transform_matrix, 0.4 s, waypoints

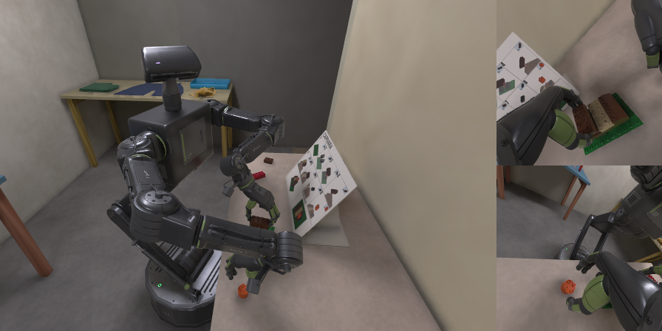R 454 -329 56, -1 -1 -100, -97 24 0, 59, tips 16 12 124, 23 85 125, 6 86 125, -10 40 66, -21 39 59. L 425 -117 88, 0 0 -100, -99 -12 0, 57, tips 15 -8 125, 24 -80 125, 6 -80 125, -10 -43 56, -22 -42 51. Base. Camera 607 -697 680, -32 79 -52, 92 39 2
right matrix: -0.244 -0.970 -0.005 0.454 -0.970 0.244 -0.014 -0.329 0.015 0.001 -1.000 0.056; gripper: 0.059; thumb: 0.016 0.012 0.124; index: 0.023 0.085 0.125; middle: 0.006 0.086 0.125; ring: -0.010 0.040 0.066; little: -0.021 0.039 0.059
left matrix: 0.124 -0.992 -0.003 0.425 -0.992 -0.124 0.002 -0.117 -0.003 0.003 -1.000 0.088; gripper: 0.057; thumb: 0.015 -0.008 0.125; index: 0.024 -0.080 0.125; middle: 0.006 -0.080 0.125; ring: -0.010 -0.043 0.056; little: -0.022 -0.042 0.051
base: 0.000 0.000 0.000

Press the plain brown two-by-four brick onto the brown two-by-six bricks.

right matrix: -0.244 -0.970 -0.006 0.454 -0.970 0.244 -0.015 -0.329 0.016 0.002 -1.000 0.055; gripper: 0.062; thumb: 0.015 0.008 0.124; index: 0.023 0.086 0.125
left matrix: 0.126 -0.992 -0.001 0.426 -0.992 -0.126 0.001 -0.117 -0.001 0.001 -1.000 0.067; gripper: 0.043; thumb: 0.017 -0.042 0.119; index: 0.023 -0.062 0.122; middle: 0.006 -0.063 0.121; ring: -0.011 -0.042 0.056; little: -0.021 -0.041 0.052
